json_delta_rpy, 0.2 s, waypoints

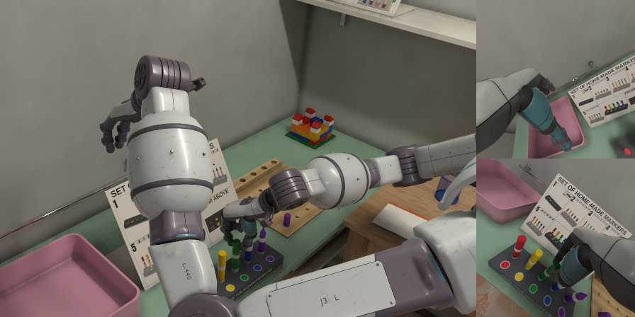R 622 97 143, 2 1 -100, 99 12 2, 5, tips 20 41 153, 24 75 154, 9 56 78. L 752 316 466, 0 0 -100, -100 0 0, 119, tips 22 14 152, 30 -130 154, 6 -130 154. Base. Camera 22 889 1050, 52 -67 -54, -77 -64 6

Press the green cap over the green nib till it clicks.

{"right": {"position": {"x": 0.0, "y": 0.0, "z": -5.6}, "rotation": {"roll": 0.0, "pitch": 0.1, "yaw": 0.0}, "grip": 0.00, "thumb": {"thumb_x": 3.9, "thumb_y": 20.5, "thumb_z": -6.2}, "index": {"index_x": 3.0, "index_y": -18.0, "index_z": -6.0}, "middle": {"middle_x": 0.0, "middle_y": 0.0, "middle_z": -0.1}}, "left": {"position": {"x": -0.1, "y": 0.0, "z": -1.0}, "rotation": {"roll": 0.0, "pitch": 0.1, "yaw": 0.0}}, "base": {"forward": 0.1, "left": -0.1, "turn_left": 0.0}}
